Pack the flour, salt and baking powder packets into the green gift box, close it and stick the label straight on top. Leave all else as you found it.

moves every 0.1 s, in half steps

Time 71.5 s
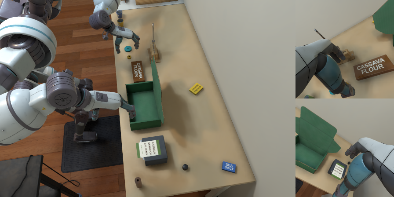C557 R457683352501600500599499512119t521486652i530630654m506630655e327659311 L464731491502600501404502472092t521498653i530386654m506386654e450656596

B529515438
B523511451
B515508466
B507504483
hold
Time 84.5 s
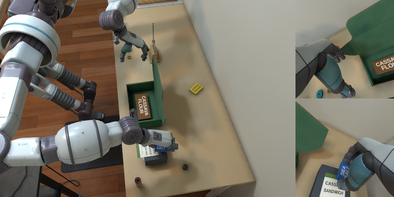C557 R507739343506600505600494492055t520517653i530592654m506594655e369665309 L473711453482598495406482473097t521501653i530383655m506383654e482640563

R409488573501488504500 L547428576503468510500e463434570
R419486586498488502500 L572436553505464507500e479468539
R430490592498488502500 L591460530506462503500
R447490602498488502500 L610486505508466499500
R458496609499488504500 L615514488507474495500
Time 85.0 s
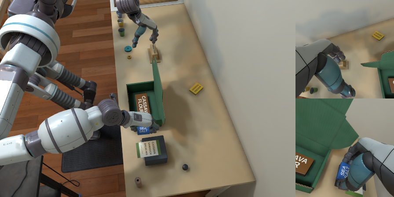C557 R486735366505600504600495503055t520517653i530592654m506594655e356673310 L491695467480597491420478444097t521501653i530383655m506383654e478633571

R469498613497488505500 L612534475507480493500e519514449
R479500616496490503500t501512499 L605546470507484491500e520514441
R489508611496492503500 L601556468507488489500e520522441
R495516600498492502500 L599562468505490489500e520530441
R500530573498494502500 L594572467505492489500e520538441
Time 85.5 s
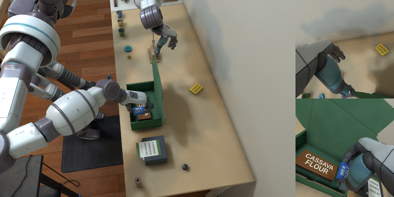C557 R480737393503600500599497511055t521517653i530592654m506594655e373663309 L518707460486599494427486433097t521501653i530383655m506383654e483638557

R502530544 L592570465505494489500
R500524518 L588576466505498489500
L586576466505498489500e513542436
L584578466502498488500e511540434
L583580469502498488500
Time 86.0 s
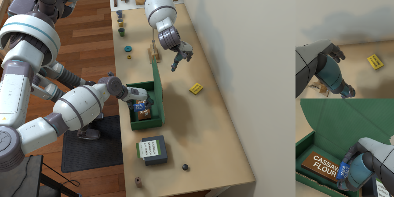C557 R481741399502600500599498513055t521517653i530592654m506594655e381658310 L540724451493600498429493430097t521501653i530383655m506383654e486647541

L583584471505500489500
L583582469505500489500
L577580469503500490500e500552429
L569572472503500490500
L556556480503502492500
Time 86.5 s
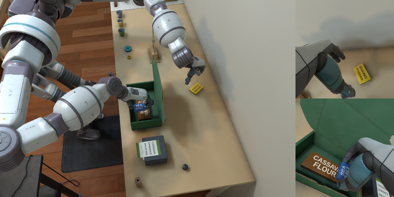C557 R481741399502600500599498513055t521517653i530592654m506594655e381659310 L560743444499600501429500430097t521501653i530383655m506383654e487660523

L539544487501502494500e497544464
L521524493e498530486
L508512499499500496500
L502502500
hold
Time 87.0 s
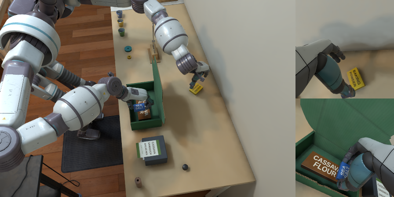C557 R481741399502600500599498513055t521517653i530592654m506594655e380659310 L565748442502600502429502430097t521501653i530383655m506383654e486666519

hold
Rt502512499
hold
R500500498
R500498498
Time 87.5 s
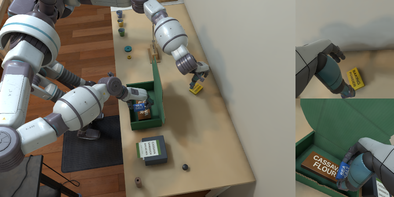C557 R481741399502600500599498513055t522517653i530592654m506593655e380659310 L565748442502600502429503430097t521501653i530383655m506383654e486666519

hold
hold
hold
R511516507500502500500 L499530492e497538494
R520530511 L496558488500502502500t500499500i500502500m500502500e495574491
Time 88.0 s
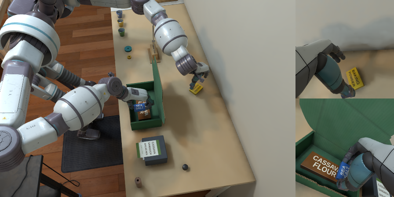C557 R482742400503600500599497512055t522517653i530592654m506593655e381658310 L565751441502600502429503430097t521501653i530383654m506383654e486668518

R522548513500502500500 L496578488t500495500i500505500m500505500e490590489
R515552508500502500500 L502568498i500506500m500505500e491576495
R506552503 L500554500t500496500i500506500m500505500e490564497
R500546500 L498540502t500496500i500506500m500505500e492554499
R498536500500500498500 L498520500t500496500i500506500m500505500e494530501
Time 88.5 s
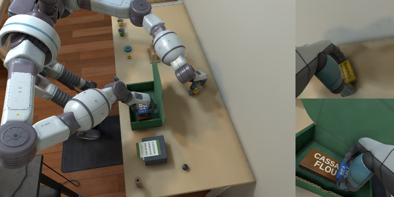C557 R484754401502600500599498511055t522517653i530592654m506593655e392657313 L565765440501600502428502431082t521494653i530393654m506391654e484686517

R498530500t500509499i500496499m500497499 Lt500496500i500505500m500505500
Rt500503500i500499500m500499500 Lt500496500i500505500m500505500
R500506500t500499500i500501500m500501500 Lt500495500i500505500m500505500
Li500505500m500505500
Rt500499500m500501500 Lt500495500i500505500m500505500
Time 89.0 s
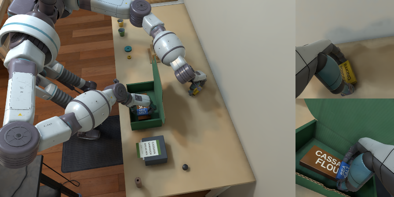C557 R484757401503600500599497510058t522516653i530594654m506595655e393657313 L564765440501600501428501431073t521492653i530400655m506399654e484688517

Rt500499500i500501500m500501500 Lt500499500i500499500m500505500
Rt500497500i500503500m500503500 Lt500495500i500502500m499500500
Rt500494500i500509500m500508500 Lt500490500i500504500m500500499
Rt500496500m500507500 Lt501486500i500507499m500501499
Rt500499500i500505500m500504500 Lt501487500m500503500
Rt500502500i500501500 Lt501487500i500507500m500504500
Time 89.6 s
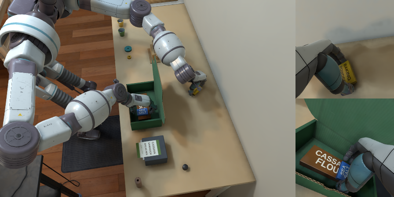C557 R484757401502600500599498510071t522511653i530603654m506603655e393657313 L564765440501600501428501431070t521491653i530401654m506399654e484688517

Li500507500
hold
hold
R502486500 L502484502e500502502
R500468500 L499462504
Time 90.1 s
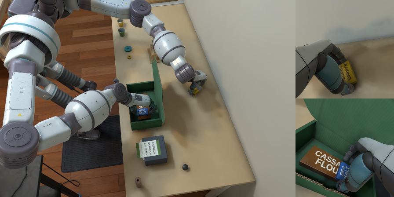C557 R484755401503600500599497510069t522513653i530603654m506603655e393657313 L565764440501600501428502430070t521491653i530401655m506400654e484688517

R498448500 L487432522500512500500
R492442497502500500500t500502500i500498500m500498500 L471414542498526500500
R490448489511500492500t500505500i500495500m500495500 L456410564494534503500
R491462481520500485500t500509500i500491500m500491500 L443420570495536505500e504452649
R494484469528500480500t500510500i500490500m500490500 L431430570495534505500e495456642
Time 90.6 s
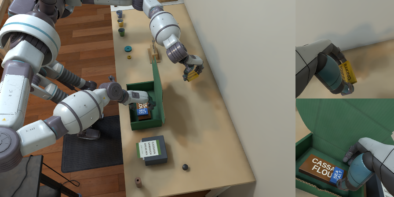C557 R483744399509599509599490510056t522519653i530596655m506596655e379661310 L555744453501600499414500449070t521491653i530401655m506400654e486679543

R497494460532500480500t500511500i500489500m500489500 L424434563495532505500e486460633
R500494454534500479500t500510500i500494500m500494500 L418438562495530507500e479468624
R501484447532502484500t499503500i500495500m500494500 L413444560497528506500e475470612
R504462437529504492500t499503500i500496500e408534508 L411448555497524505500e473474599
R504442427526504500500t500501500i500499500m500499500e427516510 L408452549497520505500e472476589
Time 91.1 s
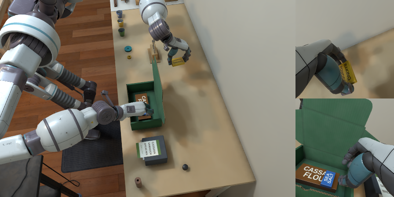C557 R484739388522592532597476505036t521529653i530586655m506585655e351675310 L536731466498600496405497469070t521491653i530401655m506400654e481671573

R504426423521506509500t500501500i500499500m500499500e448506507 L403454542499520506500e470478579
R498420426515506520500t500501500 L398456536499518504500e471478569
R491422435510506527500t500505499i500497499m500497499 L393460529499516504500e474480558
R486430441508504529500t500502500i500499500m500499500 L390464521499512504500e480482543
R488446453507504525500 L386468507501510504500e489484524
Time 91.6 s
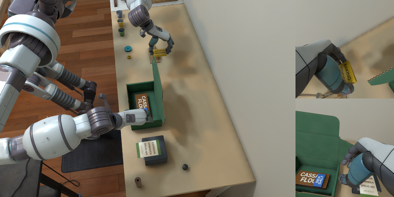C557 R481719370508589544600493497031t521532653i530584654m506584655e343676312 L508720475496600494401495484070t521491653i530401655m506400654e474666589

R491460465505502520500m500501500 L384472494500508502500e499484504
R495480480502502512500 L388480475502506502500e513488476
L391488456502504502500e527486444
R500500500 L404498432504502501500e540454410
L416508415504502499500e543420383
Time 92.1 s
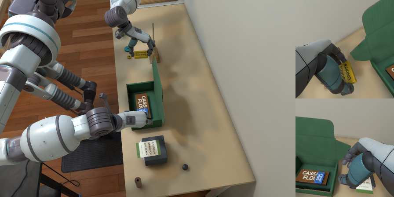C557 R480716366502589545600500496032t521531654i530584655m506584654e344676311 L484716468497600495401496488070t521491653i530401655m506400654e478661581

L436518400504500499500e539410359
L455526393504498497500e532428348
L475536390504498497500e526470349
L489538390504500497500e519506360
L502548393504500497500e516530377
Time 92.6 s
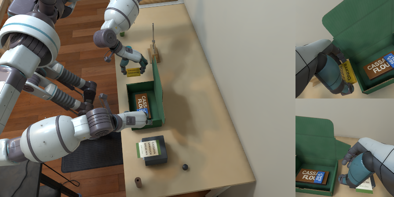C557 R480716366502589545600500496032t521531654i530584655m506584654e344675311 L473725439499600499401499487070t521491653i530401655m506400654e486649546

L512550395e507532386
L518558407501500496500e503534405
L519560421501502496500e499536421
L515558447e499536448
L512548470e498528470
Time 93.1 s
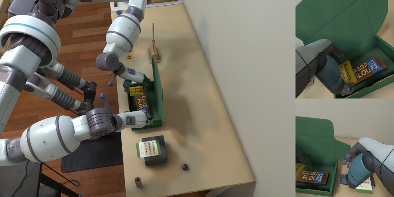C557 R480716366502589545600500496032t521531654i530584655m506584654e344676311 L477737420501600502401502487070t521491653i530401655m506400654e487657522

L507530491
hold
hold
hold
hold
hold
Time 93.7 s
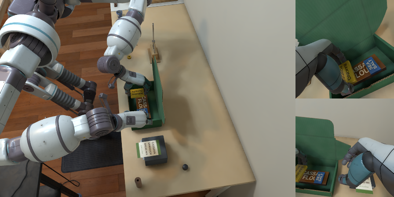C557 R480716366502589545600500496032t521531654i530584655m506584654e344675311 L478741419502600501401502487070t521491653i530401655m506400654e487659521

L500500500
L498498500
hold
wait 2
L511516505500498500500
L519534507500496500500
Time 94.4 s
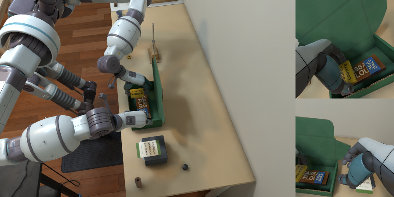C557 R480716366502589545600500496032t521531654i530584655m506584654e344675311 L478742419502600501401502487070t521491653i530401655m506400654e487660521

L519550507500496500500
L510552503e499528496
L502550500e499524492
L500544500e499520494
L500536500
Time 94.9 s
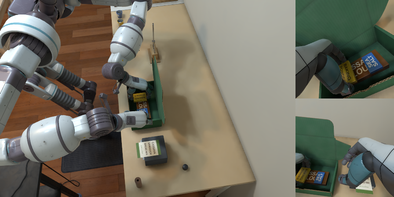C557 R480716366502589545600500496032t521531654i530584655m506584654e344676311 L481753420502600501401502485070t521491653i530401655m506400654e487667521

L500526502t500491500i499505500m501503500
R500500500 L500516500t500497500i500502500m500501500
Lt500501500i501500500m499500500
Li500499500m500499500
hold
Lt500501500i500499500m500499500
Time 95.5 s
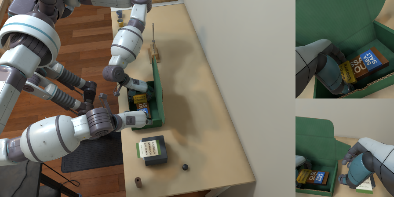C557 R480716366502589545600500496032t521531654i530584655m506584654e344676311 L481758420502600501401502485073t521493653i530399655m506398655e487669520

Lt500503500i500497500m500497500
Lt500506500i500491500m500492500
Lt500506500i500491500m500492500
Lt500505500
hold
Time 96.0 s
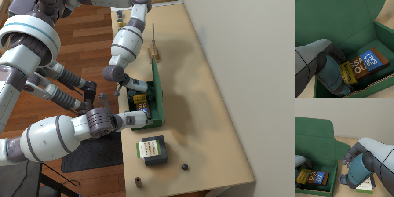C557 R480716366502589545600500496032t521531654i530584655m506584654e344676311 L481758420502600501401502485088t521499653i530390655m506390655e487669520

hold
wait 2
L500482500
L498464500t501500500
L498444500e501466504
L494438503498500500500t500499500m500502500e501462510
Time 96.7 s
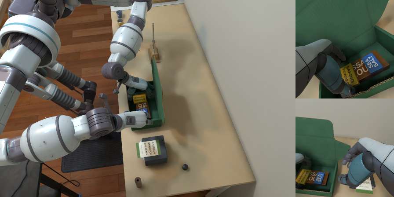C557 R480716366502589545600500496032t521531654i530584655m506584654e344676311 L481752420502600501401502485088t522499653i530390655m506390655e487666521

L491434509490504499500t500496500i500504500m500505500e503464534
L484442518478508501500t500492500i500507500m500508500e505478568
L481450527470510500500t500490500i500510500m500510500
L480460531468512500500t499489500i500511500m500511500
L480462529468514500500t499489500i500511500m500511500
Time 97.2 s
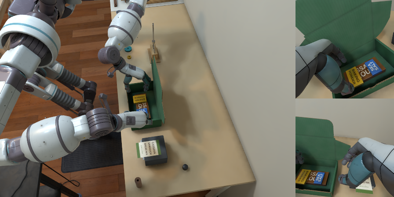C557 R480716366502589545600500496032t521531654i530584655m506584654e343676311 L477738424502598482400500492066t522488653i530400655m506402655e488661537

L482462529468514500500t500490500i500511500m500511500
L483460526468512500500t500490500i500510500m500507500e487508597
L485462524470510500500t500490500m500506500
L489470520478508499500t500490500i500505500m500504500
L490484515484506500500t500499499i500504499m500503499
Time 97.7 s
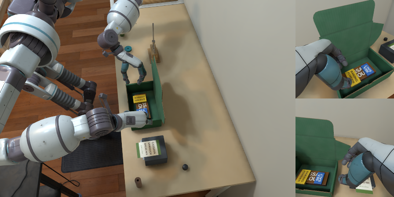C557 R480716366502589545600500496032t521531654i530584655m506584654e343675311 L473728429499591458400500502037t521472654i530414655m506414655e485663560

Lt500500499i500502500m500501500
L500498500496502501500t500498500
Lt500498500i500501500
L500500500t500494499i500504499m500502499
Lt500499500i500499500m500501500
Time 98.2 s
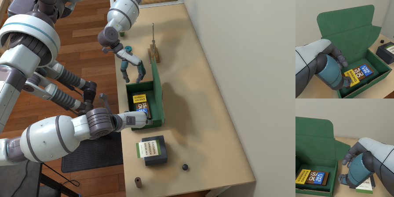C557 R480716366502589545600500496032t521531654i530584655m506584654e344675311 L472727430498589455400500504032t521469653i530418654m506416654e484664563

Lt500499500i500498500 B499499501
Lt500500501m500499500 B496496502
B492491503
B488486505
B484481507
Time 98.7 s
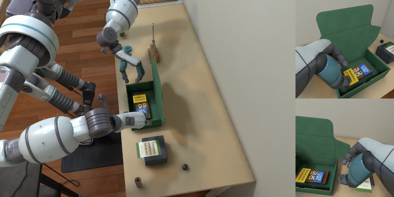C557 R479716365501589545600500497032t521531654i530584655m506584654e342675308 L470727428499589455400500503032t521468653i530416654m506416654e481665562

B480477509
B476473510
B473469511
B470466513
B468464514
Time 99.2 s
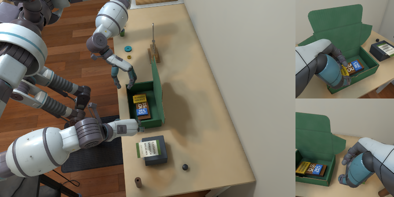C557 R471716357500589545600500500032t521531654i530584655m506584654e336675295 L461727420500589455400500500032t521468653i530416654m506416654e465665553

B467462515
B466460515
B465459516
B464458516
B464458515
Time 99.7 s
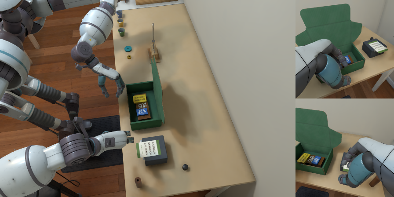C557 R459716343498589545600500506032t521531654i530584655m506584654e328675275 L445727405503589455400500494032t521468653i530416654m506416654e443665540

B465459515
B466461515
B468464514
B470466513
B473469512
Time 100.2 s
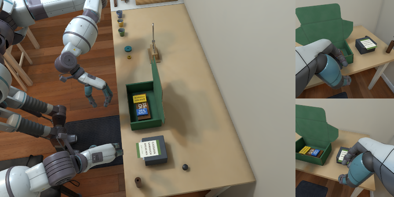C557 R449716331496589545599500510032t521531654i530584655m506584654e322675255 L432727392505589455401500489032t521468653i530416654m506416654e423665525

B476472511
B480477509
B483481507
B487485505
B491490504
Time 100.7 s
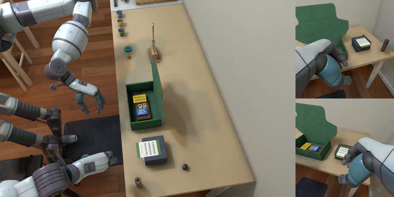C557 R443716321494589545599500514032t521531654i530584655m506584654e318675244 L424727383507589455401500486032t521468653i530416654m506416654e412665517

hold
hold
hold
R520488515496504501500 L516484512501494506500
R540476525492506501500 L529464522504488512500
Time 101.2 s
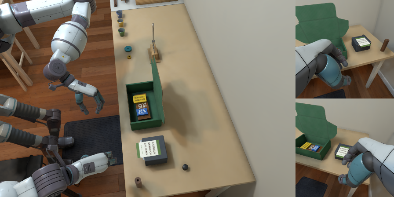C557 R443716321494589545599500514032t521531654i530584655m506584654e319675243 L423727383506589455401500485032t521468653i530416654m506416654e410664516

R564462540488508502500 L550442538504484518500e485448526
R579460550486510504500 L562436554505482522500e479444537
R589456559488510504500 L569434565505484520500e472448548
R591460560490508501500 L570438571504486516500e469454551
R591462558492506499500 L571442573504490512500
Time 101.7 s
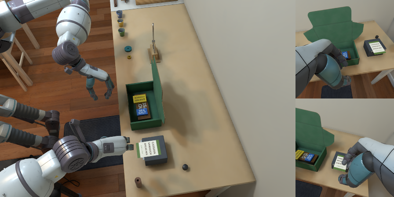C557 R460706332494593537600504506032t521531654i530584655m506584654e346661246 L436713394499591459405486472032t521468653i530416654m506416654e405652526

R590466556494504499500 L569446575503492510500
R593470558 L569452577501494506500
R595476560e602454549 L571456579501494504500e464480547
R595484560e596462552 L572460583
R593488560502498498500e590468554 L572462583502498502500
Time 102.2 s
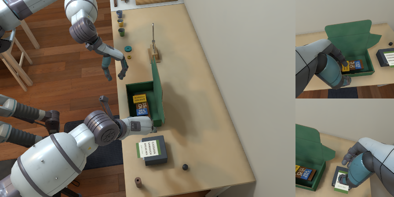C557 R486699348494594534600504504032t521531654i530584655m506584654e373648257 L456699416495592460408480465032t521468653i530416654m506416654e396646538

R593498560506496497500e586474557 L570466583
R591506560510494497500e578488554 L572468585
R584524555512492496500e572504551 L572476587499502496500
R573538549514490496500 L572486587497504496500
R555538537513490494500 L572490587497506492500
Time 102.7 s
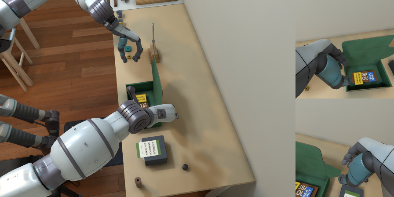C557 R508701363493591540599503511032t521531654i530584655m506584654e393645271 L474692437495592461408480466032t521468653i530416654m506416654e388647547

R535532523511492494500 L572498587497506490500
R515520510 L570514585498510486500e470528534
L566530582496514482500e472536532
L558548571495516478500e468548535
L546562558495516478500e472556530
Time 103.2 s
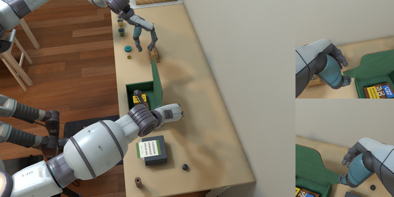C557 R512706366493589544599500515032t521531654i530584655m506584654e396648274 L490695456500591458404488475032t521468653i530416654m506416654e381655555

R500500500 L531560538495516480500e473548526
L519550524496512484500
L509526507
hold
L500500498
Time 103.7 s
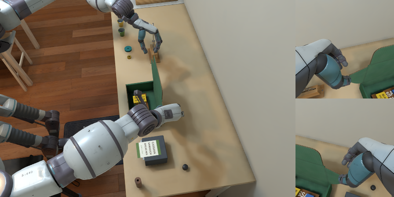C557 R512706366494589545599500514032t521531654i530584655m506584654e396648273 L497706463507589455401500485032t521468653i530416654m506415654e378663559

hold
hold
R502500500 L502500500 B499500500
R504500497 L504500497 B498501500
R507500495 L507500493 B496503500
